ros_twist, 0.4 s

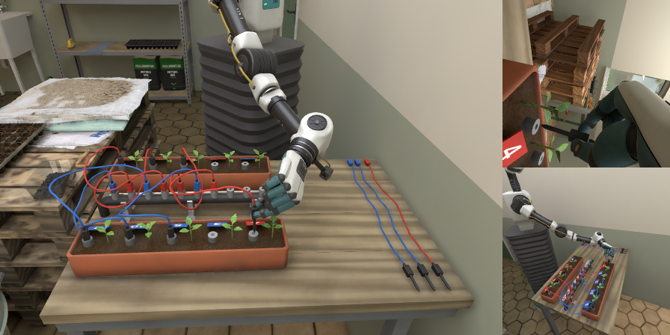R 551 -549 140, -43 -74 -52, 85 -53 6, 1, tips 17 35 124, 16 58 126, 7 46 62, -10 44 56, -22 42 51. Base. Camera 922 -945 586, -60 60 -53, 70 71 1

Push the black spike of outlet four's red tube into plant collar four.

twist: {linear: {x: -0.002, y: 0.000, z: -0.009}, angular: {x: 0.01, y: 0.17, z: 0.19}}
gripper: {position: 0.000}
thumb: {thumb_x: 0.000, thumb_y: 0.000, thumb_z: 0.000}
index: {index_x: 0.000, index_y: 0.000, index_z: 0.000}
middle: {middle_x: 0.000, middle_y: 0.000, middle_z: 0.000}
ring: {ring_x: 0.000, ring_y: 0.000, ring_z: 0.000}
little: {little_x: 0.000, little_y: 0.000, little_z: 0.000}
cmd_vel: {linear: {x: 0.000, y: 0.000}, angular: {z: 0.000}}
